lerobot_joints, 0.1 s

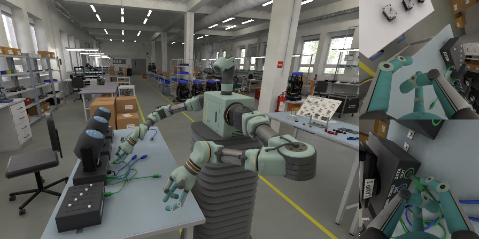R joints 68 37 -89 89 52 -67 -89, 666 -210 895, 65 0 -76, -76 4 -65, 22, tips 0 29 102, 14 3 149, -15 3 149. L joints 80 82 -93 134 63 -71 -96, 465 378 1018, 64 0 -77, 77 0 64, 35, tips 0 -28 102, 21 -12 147, -21 -13 147. Torso joints 437. Base. Camera 574 932 1505, -27 -92 -29, -96 28 1
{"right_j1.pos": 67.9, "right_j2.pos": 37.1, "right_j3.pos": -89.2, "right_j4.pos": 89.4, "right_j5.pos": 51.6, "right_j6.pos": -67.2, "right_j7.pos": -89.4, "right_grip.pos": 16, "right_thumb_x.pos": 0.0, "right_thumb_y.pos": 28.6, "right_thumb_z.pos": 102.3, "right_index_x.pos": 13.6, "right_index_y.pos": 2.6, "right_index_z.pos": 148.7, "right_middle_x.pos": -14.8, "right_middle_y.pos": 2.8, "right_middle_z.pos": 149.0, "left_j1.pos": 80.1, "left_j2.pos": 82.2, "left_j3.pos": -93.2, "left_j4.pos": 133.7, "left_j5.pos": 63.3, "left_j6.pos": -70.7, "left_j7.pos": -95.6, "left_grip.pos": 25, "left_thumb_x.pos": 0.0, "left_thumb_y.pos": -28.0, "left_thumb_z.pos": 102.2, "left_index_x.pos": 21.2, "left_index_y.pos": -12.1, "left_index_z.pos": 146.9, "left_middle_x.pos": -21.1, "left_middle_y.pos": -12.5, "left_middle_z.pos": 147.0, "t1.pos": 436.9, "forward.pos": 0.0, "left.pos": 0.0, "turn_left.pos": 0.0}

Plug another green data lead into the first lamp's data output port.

{"right_j1.pos": 68.6, "right_j2.pos": 36.6, "right_j3.pos": -89.6, "right_j4.pos": 87.3, "right_j5.pos": 53.3, "right_j6.pos": -65.5, "right_j7.pos": -92.5, "right_grip.pos": 5, "right_thumb_x.pos": 0.0, "right_thumb_y.pos": 28.4, "right_thumb_z.pos": 101.5, "right_index_x.pos": -4.9, "right_index_y.pos": -0.3, "right_index_z.pos": 140.4, "right_middle_x.pos": 3.4, "right_middle_y.pos": 1.3, "right_middle_z.pos": 141.2, "left_j1.pos": 80.1, "left_j2.pos": 82.2, "left_j3.pos": -93.2, "left_j4.pos": 133.7, "left_j5.pos": 63.3, "left_j6.pos": -70.7, "left_j7.pos": -95.6, "left_grip.pos": 25, "left_thumb_x.pos": 0.0, "left_thumb_y.pos": -28.8, "left_thumb_z.pos": 101.8, "left_index_x.pos": 21.4, "left_index_y.pos": -12.0, "left_index_z.pos": 147.0, "left_middle_x.pos": -21.0, "left_middle_y.pos": -12.6, "left_middle_z.pos": 147.0, "t1.pos": 436.9, "forward.pos": 0.0, "left.pos": 0.1, "turn_left.pos": 0.0}
